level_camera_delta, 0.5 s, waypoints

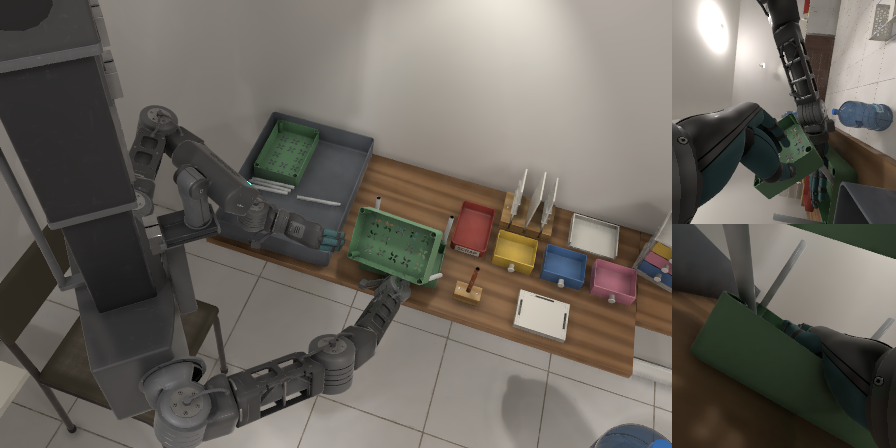R 274 1523 1066, 14 86 50, 25 -52 82, 29, tips 55 104 75, 27 143 97, 4 153 102, -18 145 97. L 80 1346 991, 77 55 32, -58 40 71, 26, tips 15 -26 125, 21 -67 125, 4 -67 125, -12 -68 121. Base. Camera 1500, 5 79 61, 100 -6 0

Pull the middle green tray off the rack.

R490528495496500502485i499489512m499498501r500492508 L529509495500500500501t500500500i499500500m500500500r500499500 B500500500
